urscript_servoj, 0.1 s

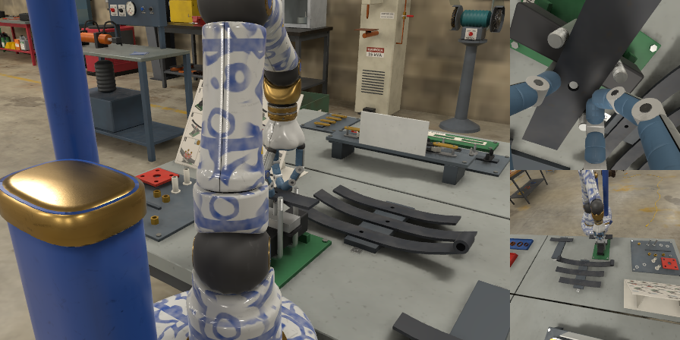R joints -34 7 -11 114 1 59 22, 401 149 1032, 0 -1 -100, 100 1 0, 20, tips 0 -43 145, 5 3 145, -4 3 146. Torso joints 528. Base. Camera -364 -373 1441, 73 57 -38, 61 -79 -2
servoj([-0.6009, 0.1208, -0.1992, 1.9923, 0.0212, 1.0344, 0.3817])
rq_move(220)
set_thumb([0.000, -0.043, 0.145])
set_index([0.005, 0.003, 0.145])
set_middle([-0.004, 0.003, 0.146])
set_torso([0.528])
set_base([0.000, 0.000, 0.0000])

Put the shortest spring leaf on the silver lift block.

servoj([-0.5877, 0.1502, -0.2017, 1.9651, 0.0446, 1.0677, 0.3547])
rq_move(176)
set_thumb([0.000, 0.000, 0.126])
set_index([-0.037, -0.022, 0.088])
set_middle([0.040, -0.023, 0.085])
set_base([0.000, 0.000, 0.0003])
